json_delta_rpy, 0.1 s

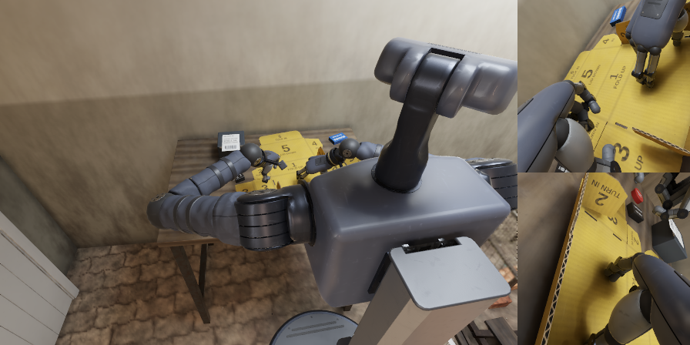R 529 -42 15, 22 -4 -98, 23 97 2, 90, tips 9 -5 124, 20 102 124, 6 98 125, -10 41 64, -21 40 57. L 525 129 87, 7 -5 -100, -81 59 -8, 29, tips 16 -16 107, 16 -77 107, 6 -44 74, -10 -40 66, -21 -39 60. Base. Camera -278 274 873, 72 -9 -69, -16 -99 -4

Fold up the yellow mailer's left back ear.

{"right": {"grip": 0.91}, "left": {"position": {"x": 8.2, "y": 6.6, "z": 0.9}, "rotation": {"roll": 0.2, "pitch": 0.3, "yaw": -4.2}}}
